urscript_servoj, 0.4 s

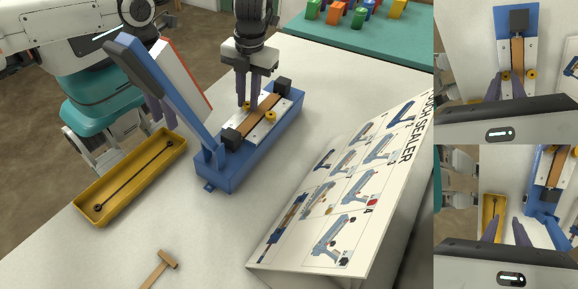R joints 120 23 -102 106 -63 84 -16, 383 -55 954, 0 0 -100, 100 7 0, 38. L joints 106 37 -100 99 103 -88 -21, 462 157 901, 0 0 -100, 99 15 0, 26. Torso joints 269. Camera 804 -300 1385, -48 46 -75, 74 67 -6
servoj([2.0950, 0.4030, -1.7774, 1.8470, -1.1035, 1.4586, -0.2780]) # right
rq_move(179) # right
servoj([1.8579, 0.6383, -1.7421, 1.7260, 1.8024, -1.5401, -0.3608]) # left
rq_move(204) # left
set_torso([0.269])

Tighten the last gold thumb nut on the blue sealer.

servoj([2.0969, 0.4034, -1.7757, 1.8454, -1.1011, 1.4611, -0.2792]) # right
servoj([1.8418, 0.6365, -1.7179, 1.7269, 1.7853, -1.5598, -0.9119]) # left
rq_move(255) # left
set_torso([0.268])
